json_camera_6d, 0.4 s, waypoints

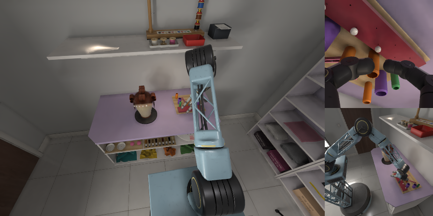R 282 -45 1191, -20 52 83, -65 56 -51, 13, tips 0 -19 158, 30 124 157, 0 17 160, -30 125 157. Base. Camera 938, 0 -67 -74
{"arm": {"position": [0.282, -0.045, 1.191], "rotation": [0.730, 0.644, -0.229, -0.655, 0.562, -0.506], "gripper": 0.013, "thumb": [0.000, -0.019, 0.158], "index": [0.030, 0.124, 0.157], "middle": [0.000, 0.017, 0.160], "ring": [-0.030, 0.125, 0.157]}, "base": [0.000, 0.000, 0.000]}

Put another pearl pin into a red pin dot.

{"arm": {"position": [0.283, -0.023, 1.215], "rotation": [0.729, 0.645, -0.229, -0.656, 0.561, -0.505], "gripper": 0.012, "thumb": [0.000, -0.018, 0.158], "index": [0.030, 0.125, 0.157], "middle": [0.000, 0.017, 0.160], "ring": [-0.030, 0.125, 0.157]}, "base": [0.000, 0.000, 0.000]}
